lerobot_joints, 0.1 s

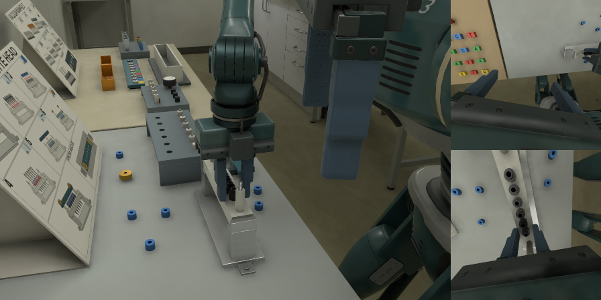R joints 113 -3 -117 99 -68 60 -19, 353 73 99, 0 0 -100, -94 -34 0, 28. L joints 19 119 11 122 131 -100 33, 273 351 341, 0 0 -100, 0 -100 0, 110. Torso joints 409. Base. Camera 325 633 458, 7 -89 -46, -100 -7 0
{"right_j1.pos": 113.2, "right_j2.pos": -3.2, "right_j3.pos": -116.7, "right_j4.pos": 98.7, "right_j5.pos": -68.3, "right_j6.pos": 60.5, "right_j7.pos": -19.0, "right_grip.pos": 25, "left_j1.pos": 19.4, "left_j2.pos": 119.3, "left_j3.pos": 10.7, "left_j4.pos": 121.5, "left_j5.pos": 130.7, "left_j6.pos": -99.5, "left_j7.pos": 32.9, "left_grip.pos": 100, "t1.pos": 409.0, "forward.pos": 0.0, "left.pos": 0.0, "turn_left.pos": 0.0}

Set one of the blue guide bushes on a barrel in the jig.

{"right_j1.pos": 113.9, "right_j2.pos": -2.9, "right_j3.pos": -116.0, "right_j4.pos": 98.9, "right_j5.pos": -67.6, "right_j6.pos": 61.2, "right_j7.pos": -19.3, "right_grip.pos": 26, "left_j1.pos": 19.4, "left_j2.pos": 119.3, "left_j3.pos": 10.7, "left_j4.pos": 121.5, "left_j5.pos": 130.7, "left_j6.pos": -99.5, "left_j7.pos": 32.9, "left_grip.pos": 100, "t1.pos": 409.0, "forward.pos": 0.0, "left.pos": 0.0, "turn_left.pos": 0.0}
